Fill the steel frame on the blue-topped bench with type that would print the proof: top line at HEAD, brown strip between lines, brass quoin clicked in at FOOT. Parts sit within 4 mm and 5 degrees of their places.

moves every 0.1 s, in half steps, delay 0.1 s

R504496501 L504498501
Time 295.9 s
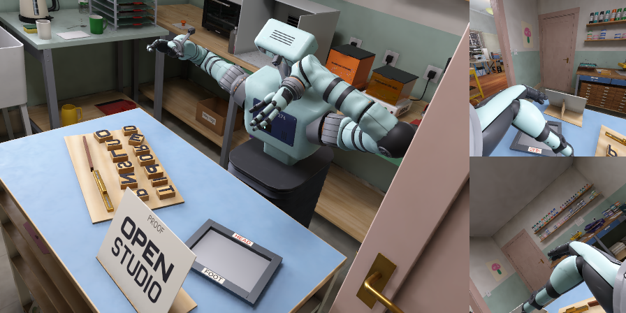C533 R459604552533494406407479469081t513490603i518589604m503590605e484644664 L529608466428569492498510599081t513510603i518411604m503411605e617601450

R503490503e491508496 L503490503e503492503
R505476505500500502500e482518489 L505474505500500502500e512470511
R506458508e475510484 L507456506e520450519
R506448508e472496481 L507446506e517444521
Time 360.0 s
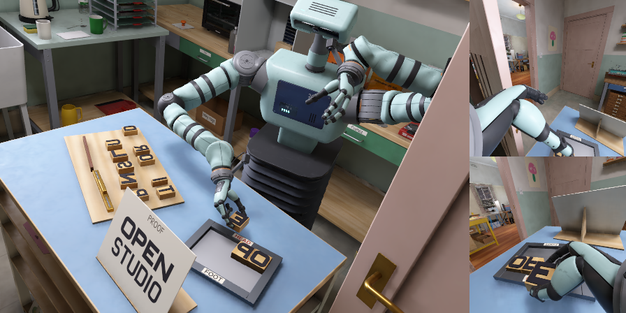C533 R527675437568561459448501415029t513510604i512567605m506537554e467643536 L563588448431569476476510597081t513510603i518411604m503411605e658576463

R471508460498492500500
R483510479500496502500
R492508490
R497504497500500500500
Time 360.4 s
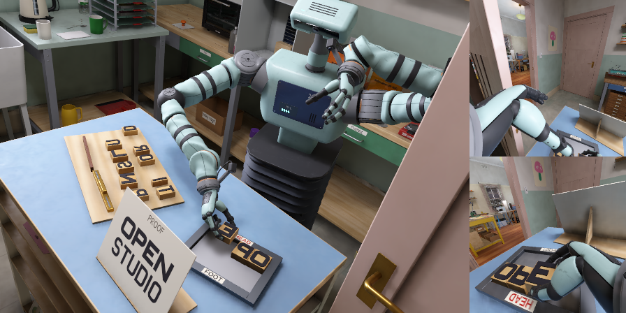C533 R523678431569561462452500412030t513510604i512567605m506538553e468638532 L563588449431569476476510597081t513510603i518411604m503411605e658576463

hold
R500498502
hold
hold
R509504498500502500500
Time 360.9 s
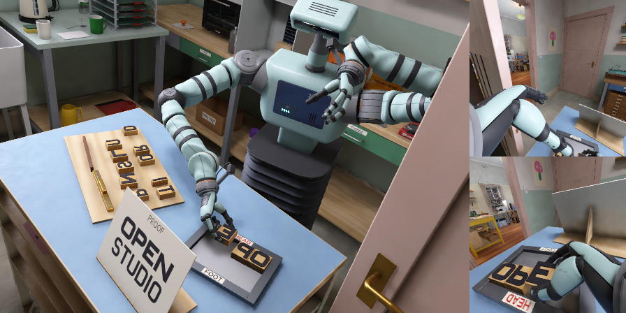C533 R522678430570561462452500412030t513510604i512567605m506538553e468638532 L563588449431569476476510597081t513510603i518411604m503411605e658576463

R516508494
R516510494498502500500
R511512497
R506512500
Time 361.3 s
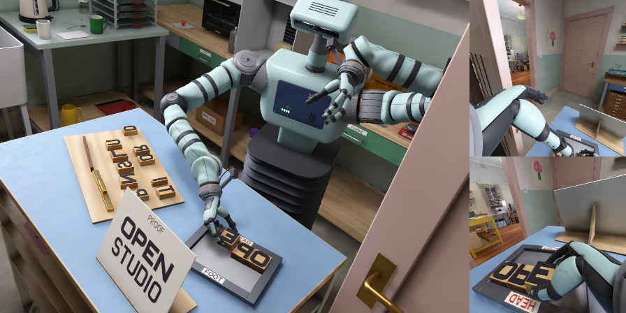C533 R525681429569560461451500413030t513510604i512567605m506538553e471643531 L563588449431569476476510597081t513510603i518411604m503411605e658576463

R504510501
R502510500
R501510502t500511499i501489499
R501506502t500504500i500496500
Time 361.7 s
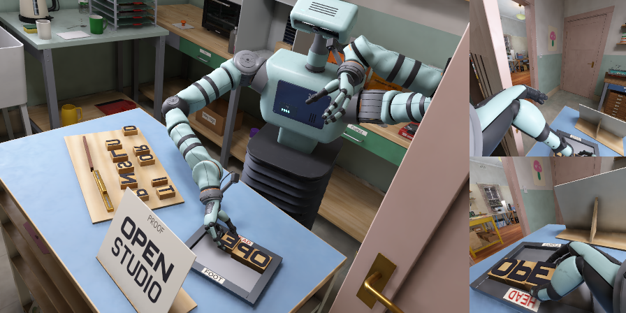C533 R525684429569560460451500413030t513510604i512567605m506538553e472645531 L563588449431569476476510597081t513510603i518411604m503411605e658576463

R500502502t500499500i500501500
Ri500501500
R501500502t499498500i501501500
Rt498497500i500502500
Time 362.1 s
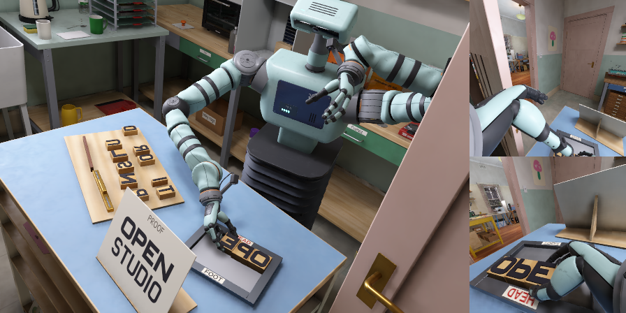C533 R525684429569560461451500413032t514509604i512569606m506538553e472645531 L563588449431569476476510597081t513510603i518411604m503411605e658576463

Rt498494500i500505500m500500501
Ri500505500m500499505
Rt497494500i500503500m500500505
Rm500500505
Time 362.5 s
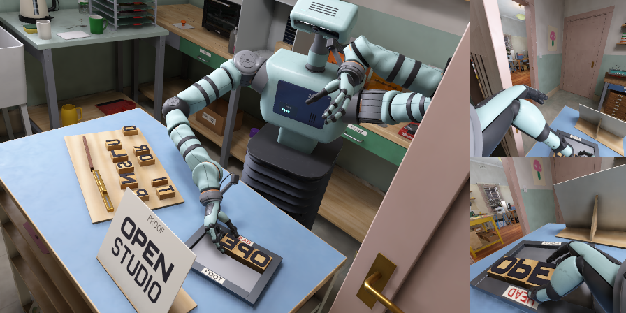C533 R526684429569560461451500413038t515505605i512574606m506537557e472645531 L563588449431569476476510597081t513510603i518411604m503411605e658576463

Rt496496500m500500505
R501496504
R501484504
R497468503t496500500
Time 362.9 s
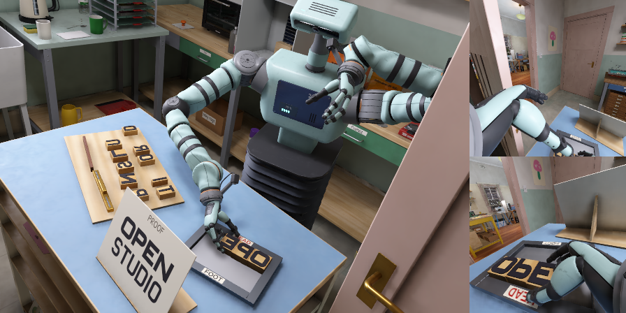C533 R526684429569560461451500413041t513502605i512574606m506537561e472645531 L563588449431569476476510597081t513510603i518411604m503411605e658576463

R484456515500504500500t500503500
R466454531500508500500t501500500
R443464546500512500500t502505500i501495500e459482548
R426478556500516500500t501499500i500501500m500500501e457488564
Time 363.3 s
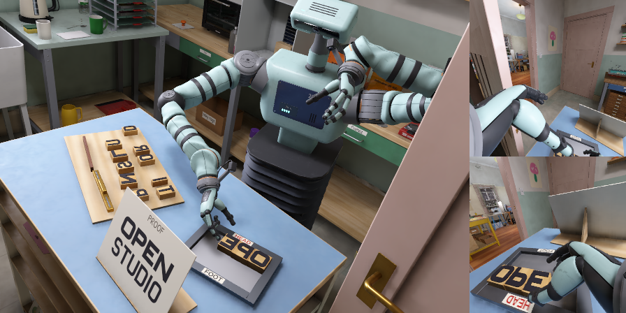C533 R518675434567560456445500416040t512503605i512573606m506537562e465640538 L564588449431569476476510597081t513510603i518411604m503411605e658576463

R421488561499518498500t501505500i501496500m499500500e459496572
R420494563499518498500t501500500i500503500m500500501
R421496561498518500500
R421496561498518500500
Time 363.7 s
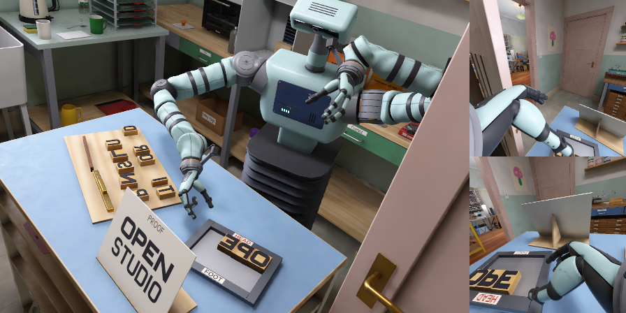C533 R500673447560559447434499425037t513505605i513573606m505537563e457640555 L563588449431569476476510597081t513510603i518411604m503411605e658576463

R421498561500516498500t500499500
R421496561500516498500e482476572
R421496561498518500500e486476571
R421496561498518500500
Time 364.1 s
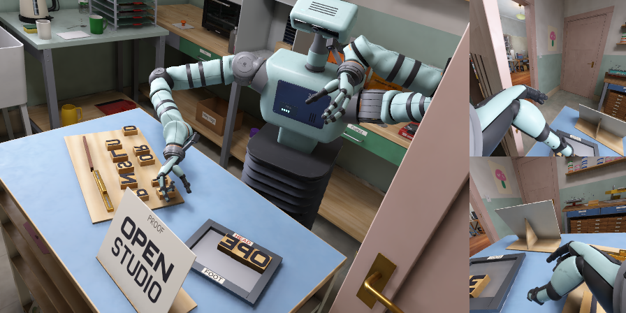C533 R484673459554559440426500433039t513504605i513575606m506537563e454637568 L563588449431569476476510597081t513510603i518411604m503411605e658576463

R421496559499518498500
R421496559498518500500
R421496559500518500500
R423496559498518500500
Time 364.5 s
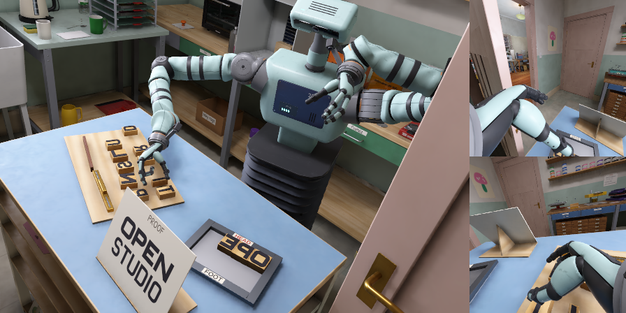C533 R463673473545558432416500445039t513504605i513575606m506537563e452630587 L563588449431569476476510597081t513510603i518411604m503411605e658576463

R423496559498518500500e504472549
R426498558498518500500e505470545
R436504552498516500500e507484537
R446510542500514500500e509504531
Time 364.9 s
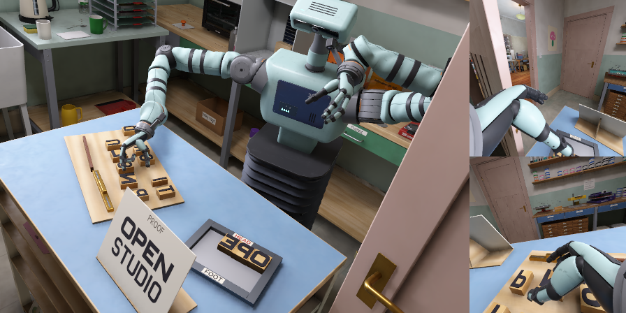C533 R447673486536556426410500457039t513504605i513575606m506537563e454624598 L563588449431569476476510597081t513510603i518411604m503411605e658576463

R467514527500510500500e508520518
R484516513e505522512
R495510505
R500504502
